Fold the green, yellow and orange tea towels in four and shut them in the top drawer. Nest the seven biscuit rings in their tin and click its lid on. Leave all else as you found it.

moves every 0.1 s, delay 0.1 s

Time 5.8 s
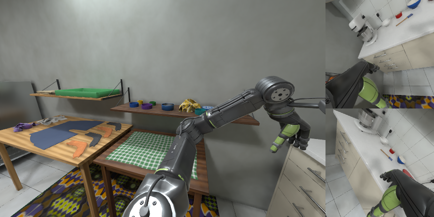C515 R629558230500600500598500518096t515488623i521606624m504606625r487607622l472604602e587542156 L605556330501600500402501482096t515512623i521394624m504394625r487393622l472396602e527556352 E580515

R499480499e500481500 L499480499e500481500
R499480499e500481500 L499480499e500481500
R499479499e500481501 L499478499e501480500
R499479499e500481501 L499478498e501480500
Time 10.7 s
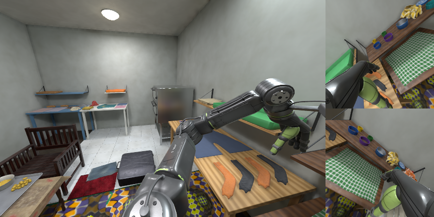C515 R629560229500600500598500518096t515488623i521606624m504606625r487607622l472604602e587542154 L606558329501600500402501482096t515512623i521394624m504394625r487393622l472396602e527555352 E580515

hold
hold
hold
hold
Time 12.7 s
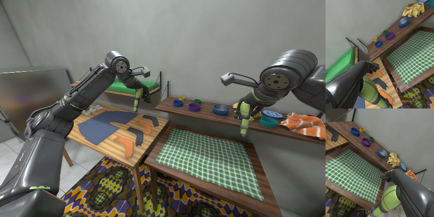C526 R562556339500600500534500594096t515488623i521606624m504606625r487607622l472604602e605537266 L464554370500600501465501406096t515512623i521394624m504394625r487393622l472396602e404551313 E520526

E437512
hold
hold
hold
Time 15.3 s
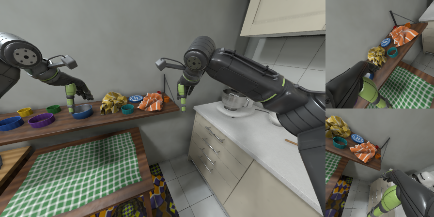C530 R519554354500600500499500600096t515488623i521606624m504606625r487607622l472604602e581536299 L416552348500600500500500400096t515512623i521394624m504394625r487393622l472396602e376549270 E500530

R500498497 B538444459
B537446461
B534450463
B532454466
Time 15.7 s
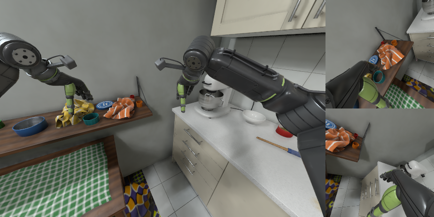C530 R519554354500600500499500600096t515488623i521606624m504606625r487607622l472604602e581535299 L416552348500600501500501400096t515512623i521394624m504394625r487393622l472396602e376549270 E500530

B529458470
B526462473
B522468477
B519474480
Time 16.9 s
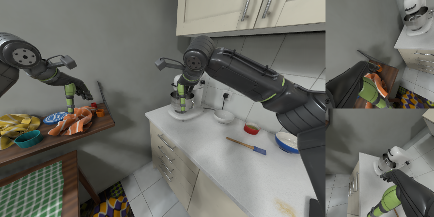C530 R519554354500600501499499600096t515488623i521606624m504606625r487607622l472604602e585536300 L416552348500600501500501400096t515512623i521394624m504394625r487393622l472396602e380549274 E500530

hold
hold
hold
hold
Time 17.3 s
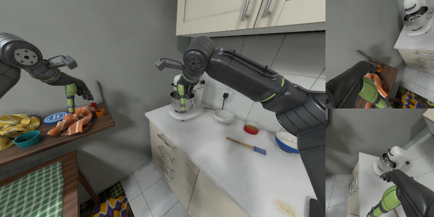C530 R519554354500600500499500600096t515488623i521606624m504606625r487607622l472604602e585536300 L416552349500600500500500400096t515512623i521394624m504394625r487393622l472396602e380549274 E500530

hold
E500503
E500512
E500521
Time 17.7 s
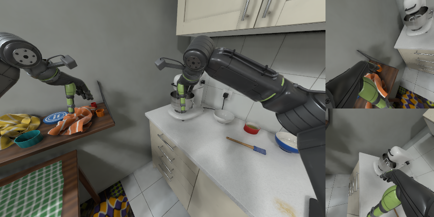C530 R519554354500600500499500600096t515488623i521606624m504606625r487607622l472604602e585535300 L416552349500600501500501400096t515512623i521394624m504394625r487393622l472396602e380549274 E500530

E500521
hold
hold
hold
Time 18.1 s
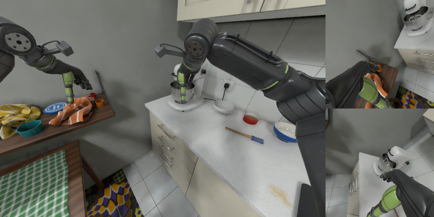C535 R519552355500600500499500600096t515488623i521606624m504606625r487607622l472604602e585534301 L416550349500600501500501400096t515512623i521394624m504394625r487393622l472396602e380548275 E500535

hold
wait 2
L509501498502502500500t500498501i500502501m500502500r500502500l500502501
L517504497505505499500t500489501i500512501m500512500r500512500l500509505
L525507495507508498500m500512500r500512500l500508504
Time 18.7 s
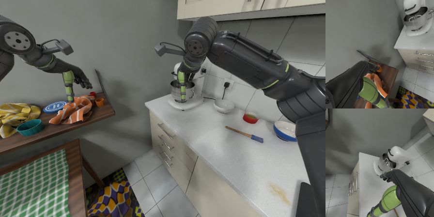C535 R519552355500600500499500600096t515488623i521606624m504606625r487607622l472604602e585534301 L417550349500600501500501400096t515512623i521394624m504394625r487393622l472396602e380548275 E500535

L531510494509510498500t500487500i500512500m500512500r500512500l501507503
L537512494510512498500t500488500i500511500m500512500r500512500l501511503
L539512494511513497500t500487500i500512500m500512500r500512500l500512502
L539513495511513497500t500493500i500509500m500510500r500510500l499504500
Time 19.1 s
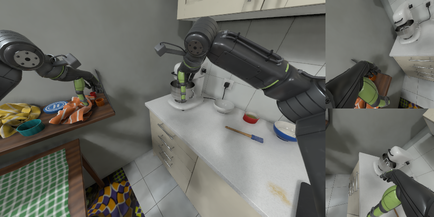C535 R519552355500600500499500600096t515488623i521606624m504606625r487607622l472604602e585534301 L430555348503599514485515402070t515496624i521411626m504410625r488410622l473410609e378552273 E500535

L538515496511513496500t500495500m500505500r500505500
L536517499511513496500i500501500m500501500r500503500l500501499
L533519502511513495500t500487499i500506499m500503499r500501500
L531523505511513495500t500496500i500503500m500502500l500502500e499514497
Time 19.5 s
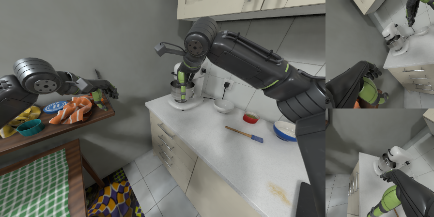C535 R519552355500600500499500600096t515488623i521606624m504606625r487607622l472604602e585534301 L444561347511596527469529409053t515488624i521420626m504419625r488419622l472415609e377558271 E500535

L529527508511512494500t500501500i500499500m500501500e500517498
L526530512511512493500
L524533516510512492500i500498500
R501498499 L523533518510512492500
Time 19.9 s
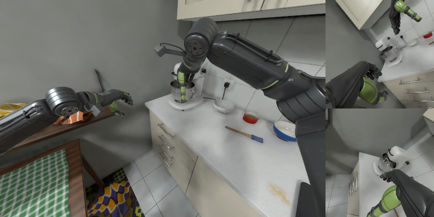C535 R519552355500600500499500600096t515488623i521606624m504606625r487607622l472604602e585534301 L459573352526588540455548425048t515484624i521421625m504421625r488420622l473418609e377566271 E500535

L522535519510512492500
L521534519510512492500
L520532518509511492500
L516525514508509493500
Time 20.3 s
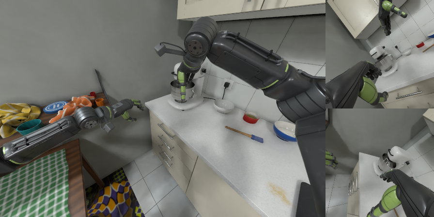C535 R519552355500600500499500600096t515488623i521606624m504606625r487607622l472604602e585534301 L469588361544578545449563442049t515485624i521421625m504421625r488420622l473418609e380576273 E500535

L510517511506505496500
L508513510505503497500
L509513507505505497500e519541502
L510514507505506497500e524546500
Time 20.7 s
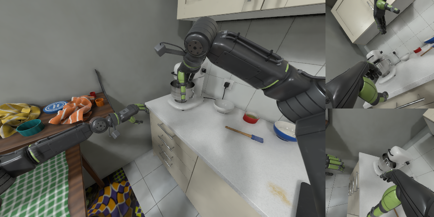C535 R519552355500600500499500600096t515488623i521606624m504606625r487607622l472604602e585534301 L474596366553571546448571452050t515485624i521421625m504421625r488420622l473418609e385582277 E500535

L510514508505505497500e528545500
L507510505503503498500e520529500
L503503501e509511500
Le502502501
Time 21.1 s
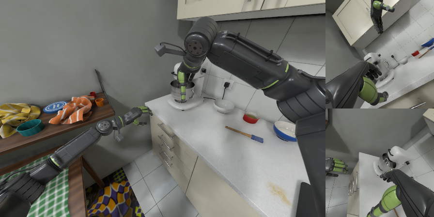C535 R519552355500600500499500600096t515488623i521606624m504606625r487607622l472604602e585534301 L478603370561565546449576461050t515485624i521421625m504421625r488420622l473418609e394598277 E500535

hold
hold
R501501499 L501501499
R501508499e499509501 L501507499e502509501
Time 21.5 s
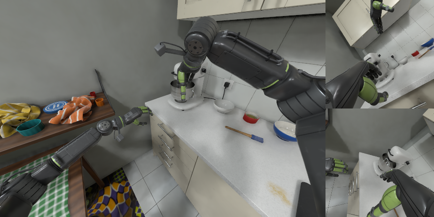C535 R519552355500600500499500600096t515488623i521606624m504606625r487607622l472604602e585534301 L478603370561564546449576461050t515485624i521421625m504421625r488420622l473418609e395599277 E500535

R501515499e499517500 L501514499e501517501
R501521498e499523500 L501521498e501523501
R501524498e500525501 L500524498e502525500
R501526499e501525501 L500526499e504526499
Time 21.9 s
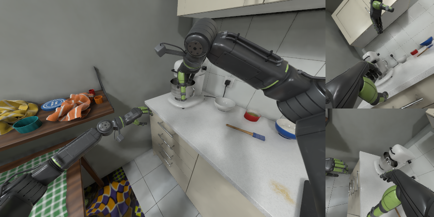C535 R519552355500600500499500600096t515488623i521606624m504606625r487607622l472604602e585534301 L479603370561565546449576461050t515485624i521421625m504421625r488420622l473418609e395599277 E500535

R501522499e500522501 L501521500e503523501
R501518499e499520500 L501518499e501520502
R501519499e499521500 L501519499e501521501
R500520498e499522501 L501519499e501522501
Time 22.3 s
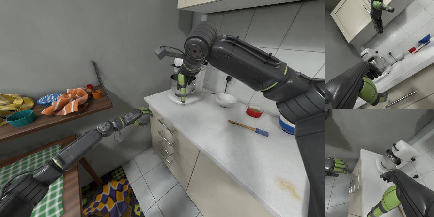C535 R519554355500600500499500600096t515488623i521606624m504606625r487607622l472604602e585535301 L478605370561565546449576461050t515485624i521421625m504421625r488420622l473418609e395600277 E500535

R500520498e499522501 L501519499e501522501
R500520499e499522501 L500520499e501522500
R501520499e499521500 L500520499e501521500
R501519499e499520500 L501518499e500520501
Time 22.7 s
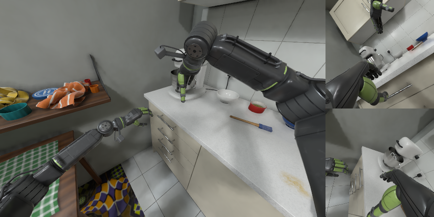C535 R519554355500600500499500600096t515488623i521606624m504606625r487607622l472604602e585535301 L478605370561565546449576461050t515485624i521421625m504421625r488420622l473418609e395600277 E500535

R501515499e498518500 L501515499e498517502
R501508499e498512500 L500508499e498511502
L500501499e500505501
Le501501501
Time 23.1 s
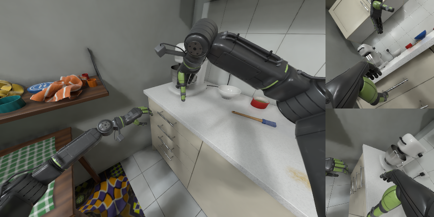C535 R519552355500600500499500600096t515488623i521606624m504606625r487607622l472604602e585534301 L478603370561565546449576461050t515485624i521421625m504421625r488420622l473418609e395599277 E500535

hold
hold
hold
L504504501t500499500i500501500r500505500l500505500
L507508503501500499500t500490499i500505500m500502500
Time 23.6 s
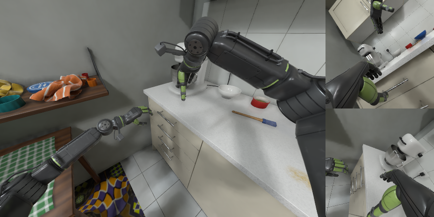C535 R519552355500600500499500600096t515488623i521606624m504606625r487607622l472604602e584533301 L478603371561565546449576461050t515485624i521421625m504421625r488420622l473418609e395599277 E500535

L510513506t500496500m500505500
L511516509501500499500t500491499i500505499m500503499
L514518511501500498500t501481496i500510498m500506499
L515519511502500498500t500497500i500503500m500501500
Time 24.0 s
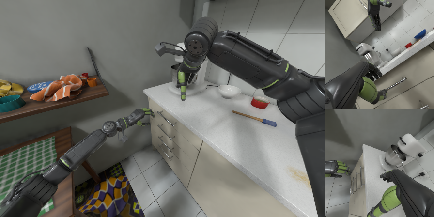C535 R519552355500600500499500600096t515488623i521606624m504606625r487607622l472604602e584534301 L482608374562563547450577462039t515479624i521426625m504425625r488425622l472423609e401604279 E500535

L515520511t500508501i500497501m500500501e527514505
L514520511501500499500e527511506
L515520512501500499500e529511506
L516519512501499499500e530511507
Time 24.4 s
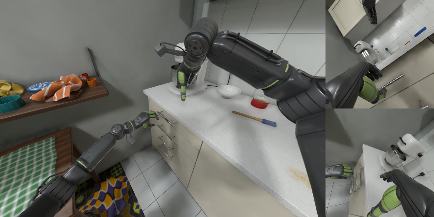C535 R519552355500600500499500600096t515488623i521606624m504606625r487607622l472604602e584534301 L488617379564561548452579463037t515478624i521427625m504426625r488425622l472423609e413611281 E500535

L518516512501499499500e531506509
L519513513501500499500e531501511
L521508515e531497514
L522507515e530494515
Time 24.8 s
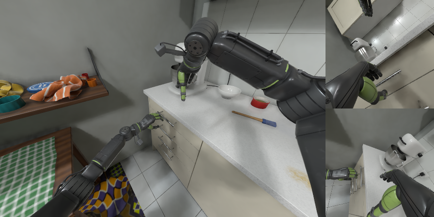C535 R519552355500600500499500600096t515488623i521606624m504606625r487607622l472604602e584534301 L496625385565559549453581464040t515480624i521426625m504426625r488425622l472423609e426614284 E500535

L520503514e528491514
L518502512e525490513
L514502509e521490511
L511501507e516491509
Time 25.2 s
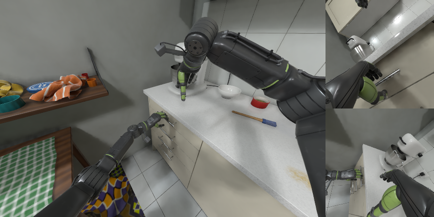C535 R519552355500600500499500600096t515488623i521606624m504606625r487607622l472604602e584534301 L505627391565559548453581465040t515480624i521426625m504426625r488425622l472423609e437611290 E500535

hold
L502499500
hold
hold
hold
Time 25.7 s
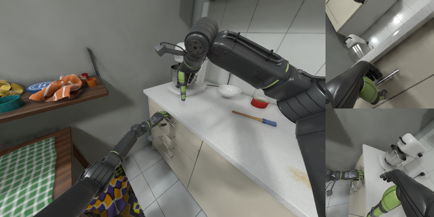C535 R519552355500600500499500600096t515488623i521606624m504606625r487607622l472604602e584533301 L508628393565559549453581465040t515480624i521426625m504426625r488425622l472423609e442608293 E500535

hold
L499498498
hold
L499498498
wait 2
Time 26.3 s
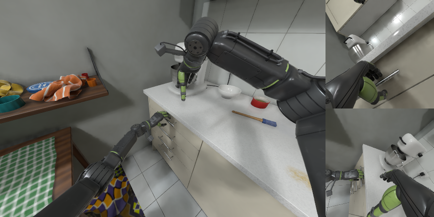C535 R519552355500600500499500600096t515488623i521606624m504606625r487607622l472604602e584533301 L508627393565559549453581465040t515480624i521426625m504426625r488425622l472423609e441609292 E500535

hold
L500500500t500496501i500505500m500505500r500505500l500505500
L501500501
Lt500496500i500505500m500505500r500505500l500505500
Lt500495500i500505500m500505500r500505500l500505500
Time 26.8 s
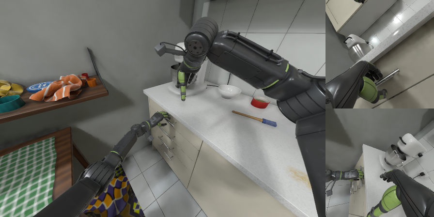C535 R519552355500600500499500600096t515488623i521606624m504606625r487607622l472604602e584534301 L508628393565559549453581464033t515478625i521430625m504429625r488429622l472427609e442608293 E500535

Lt500495500i500505500m500505500r500505500l500505500
Lt500496500i500505500m500505500r500505500l500505500
Lt500495500i500505500m500505500r500505500l500505500
Lt500495500i500505500m500505500r500505500l500505500
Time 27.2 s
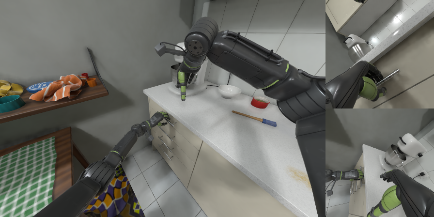C535 R519552355500600500499500600096t515488623i521606624m504606625r487607622l472604602e584534301 L508628393565559549453581465023t515473625i521435625m504435625r488434622l472432609e442608293 E500535

Lt500495500i500505500m500505500r500505500l500505500
Lt499495500i500505500m500506500r500501500l500505500
Lt499495500i500501500m500500499l500505500
Lt500495500m500499499l500505500
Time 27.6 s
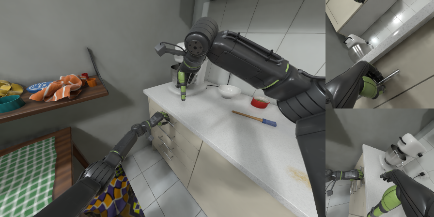C535 R519552355500600500499500600096t515488623i521606624m504606625r487607622l472604602e584534301 L508627394565559549453581465012t516467625i521440626m504440626r488439622l472438609e442608293 E500535

Lt500494499l500505500
Lt500494500l501505500
Lt501489496i500508497m500504498r500503499l501500500
Lt503478491i499515495m500508497r500504498
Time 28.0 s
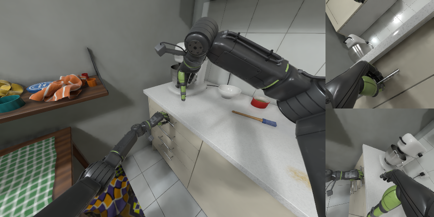C535 R519552355500600500499500600096t515488623i521606624m504606625r487607622l472604602e584534301 L508628394565559549453581465008t515462625i521440626m504439626r488438622l472445609e442608293 E500535

Lt504469483i499519492m500510496r500505498
L496498496t504470484
L492498493i499518493r501504499l500501500
L487498490
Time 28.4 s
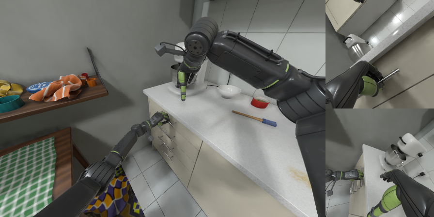C535 R519552355500600500499500600096t515488623i521606624m504606625r487607622l472604602e584533300 L508628393564559549453581465004t515459624i522442625m504440625r487438621l473444609e441608292 E500535

L482497486t504471485
L478497483
L475497481l500501499
L476497482
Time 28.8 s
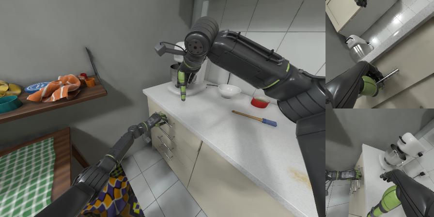C535 R518552354499600500499500600096t515488623i521606624m504606625r487607622l472604602e583533300 L503628389564559549453581465005t515459623i522440626m503439626r488437622l473445609e435612288 E500535

L480497485
L483498487
L483498487
L482498486
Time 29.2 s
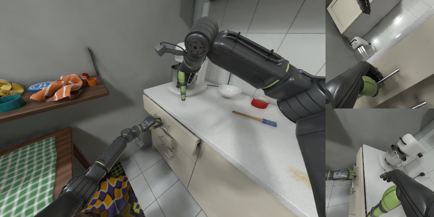C535 R519552355500600500499500600096t515488623i521606624m504606625r487607622l472604602e584533301 L495628384564559549453581465004t515460624i522442626m503440625r488438622l473446608e427616283 E500535

L481498485
L481498485
L481497485
L481497485
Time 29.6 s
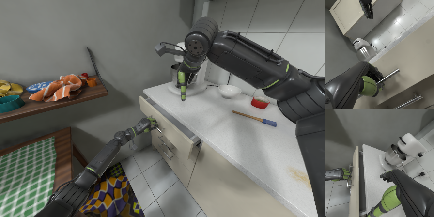C535 R519552355500600500499500600096t515488623i521606624m504606625r487607622l472604602e584533301 L487628379564559549453581465004t515460624i522442626m503440625r488438622l473446608e419618277 E500535

L482497486
L482497486
L482497486
L481497485
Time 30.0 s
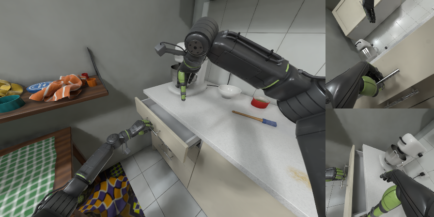C535 R519552355500600500499500600096t515488623i521606624m504606625r487607622l472604602e584533301 L480628373564559549453581465004t515460624i522442626m503440625r488438622l473446608e413619271 E500535

L481497485
L482497486
L482497486
L482497486
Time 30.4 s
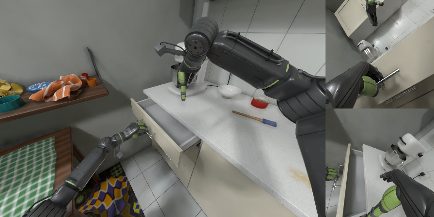C535 R519552355500600500499500600096t515488623i521606624m504606625r487607622l472604602e584533301 L472628368564559549453581464004t515460624i522442626m503440625r488438622l473446608e408619265 E500535

L482497486
L483497487
L485497488
L488497490
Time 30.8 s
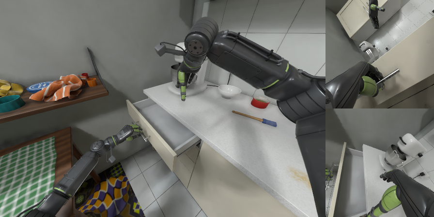C535 R519552355500600500499500600096t515488623i521606624m504606625r487607622l472604602e585534301 L465628363564559549453581464004t515460624i522442626m503440625r488438622l473446608e403619260 E500535

L491497492
L495497495
hold
hold
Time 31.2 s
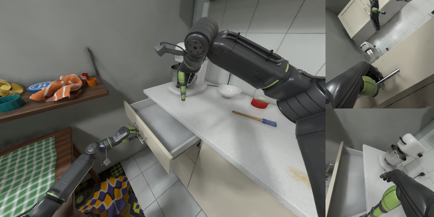C535 R519552355500600500499500600096t515488623i521606624m504606625r487607622l472604602e585534301 L461628360564559549453581465004t515460624i522442626m503440625r488438622l473446608e401619257 E500535

hold
Le492492503
Le485485505
Le483483507
Le484483507
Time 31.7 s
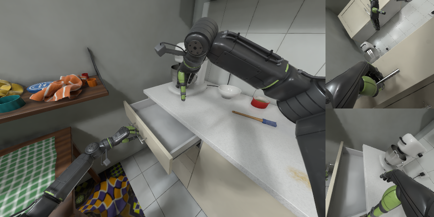C535 R519552355500600500499500600096t515488623i521606624m504606625r487607622l472604602e585534301 L461628360564559549453581465004t515460624i522442626m504440625r488439622l473446608e398616257 E500535

Le486483507
L499498499e487483507
Le489484507
hold
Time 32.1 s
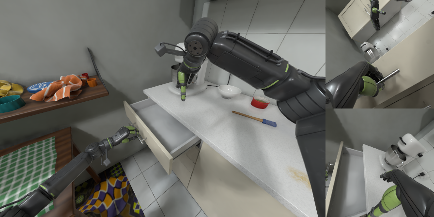C535 R519552355500600500499500600096t515488623i521606624m504606625r487607622l472604602e585534301 L461628360565559549453581465004t515460624i522442626m504440625r488439622l473446608e392609260 E500535

hold
hold
L498498498
L496498496
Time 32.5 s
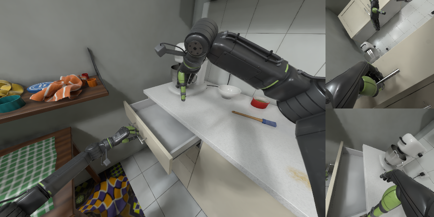C535 R519552355500600500499500600096t515488623i521606624m504606625r487607622l472604602e585534301 L461628360565558549453581465004t515460624i522442626m504440625r488439622l473446608e391608261 E500535

L495498495
L494498495
L494498495
L494498495
